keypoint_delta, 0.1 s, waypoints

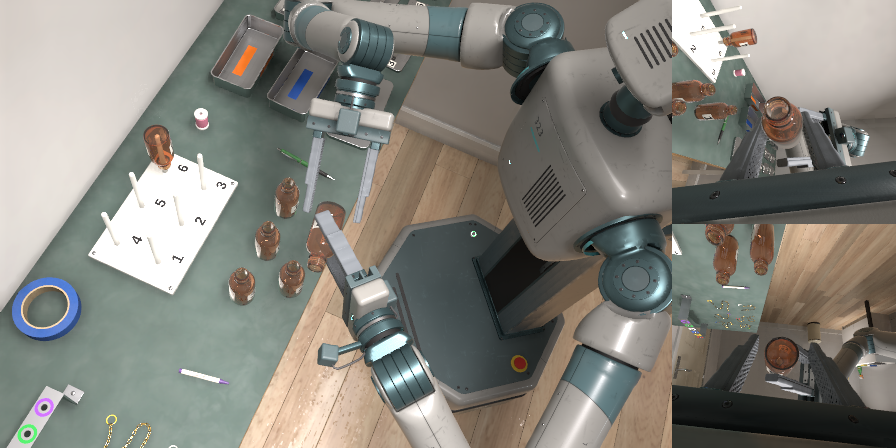R 105 900 457, -13 57 -81, 97 -11 -23, 70. L 91 893 417, -40 17 90, -9 -99 14, 47. Camera 1173, 11 90 43, 99 -12 0

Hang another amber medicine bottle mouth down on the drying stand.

R493496468498500500498500499 L501499501500513497498490500
